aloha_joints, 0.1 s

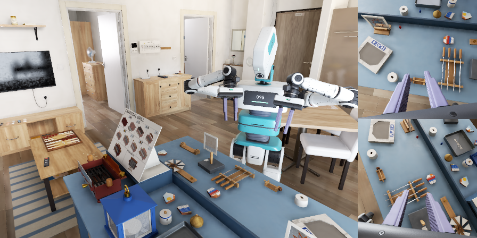R joints 106 38 -71 109 -88 95 42, 477 -108 361, 40 18 -90, 49 -87 4, 41. L joints 109 43 -79 109 -88 93 57, 489 143 339, 40 -11 -91, -20 -98 3, 34. Torso joints 390. Base. Camera 1632 138 780, -85 -41 -34, -43 90 -1
[1.909, 0.742, -1.383, 1.905, -1.536, 1.615, 0.990, 0.26, 1.857, 0.668, -1.248, 1.894, -1.533, 1.658, 0.735, 0.32, 0.390, 0.000, 0.000, 0.000]

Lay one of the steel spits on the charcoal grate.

[1.818, 0.681, -1.414, 1.854, -1.585, 1.527, 0.954, 0.24, 1.803, 0.699, -1.252, 1.895, -1.542, 1.621, 0.542, 0.32, 0.390, 0.000, 0.000, 0.000]
